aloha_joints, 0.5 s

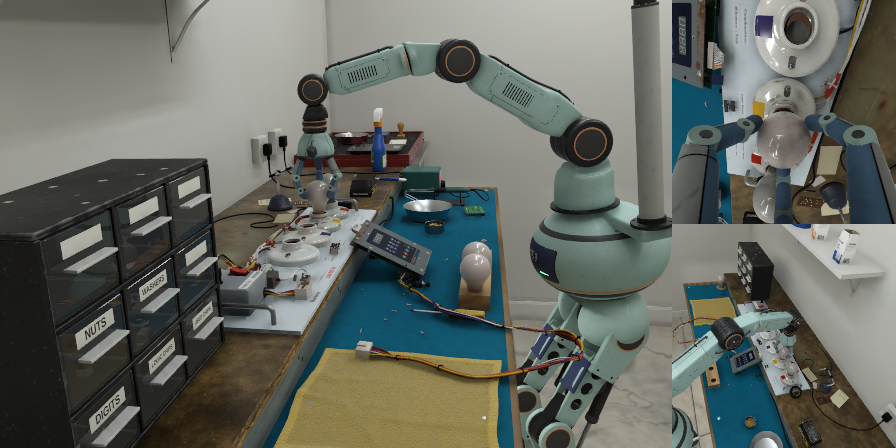R joints 5 44 54 1 75 36, 633 -57 1035, 0 0 -100, 75 -66 0, 55, tips 0 -35 146, 31 17 146, -32 18 146. Torso joints 286. Base. Camera 778 1515 1385, -11 -96 -27, -99 13 -4
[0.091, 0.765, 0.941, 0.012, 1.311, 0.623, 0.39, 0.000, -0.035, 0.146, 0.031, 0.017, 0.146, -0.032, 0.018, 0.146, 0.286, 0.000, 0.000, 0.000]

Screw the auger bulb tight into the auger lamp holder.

[0.088, 0.768, 0.944, 0.005, 1.305, 1.627, 0.28, 0.000, -0.021, 0.143, 0.015, 0.009, 0.141, -0.017, 0.007, 0.141, 0.286, 0.000, 0.000, 0.000]
